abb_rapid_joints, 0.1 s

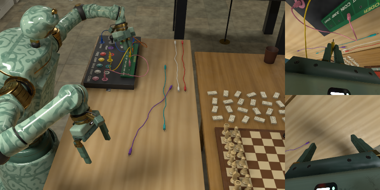R joints 134 82 -88 115 -137 128 -173, 489 -444 993, 32 -12 -94, -38 -92 -1, 110. L joints 112 78 -78 118 129 -92 20, 517 313 930, 31 -33 -89, 74 67 1, 10. Torso joints 155. Base. Camera 692 -1248 1840, -5 80 -60, 100 7 1
T_ROB_R: MoveAbsJ [134.5,82.3,-87.5,114.6,-136.9,128.0,-172.7], vmax, fine, tool0;
T_ROB_R: g_MoveTo 110.0;
T_ROB_L: MoveAbsJ [112.1,78.3,-77.7,117.8,128.8,-91.8,19.9], vmax, fine, tool0;
T_ROB_L: g_MoveTo 10.3;
Set_torso [155.0];
Set_base [0.0,0.0,0.0];

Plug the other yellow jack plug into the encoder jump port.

T_ROB_R: MoveAbsJ [134.5,82.3,-87.5,114.6,-137.0,128.0,-172.7], vmax, fine, tool0;
T_ROB_L: MoveAbsJ [107.6,86.5,-78.2,125.1,116.7,-77.9,25.3], vmax, fine, tool0;
T_ROB_L: g_MoveTo 0.0;
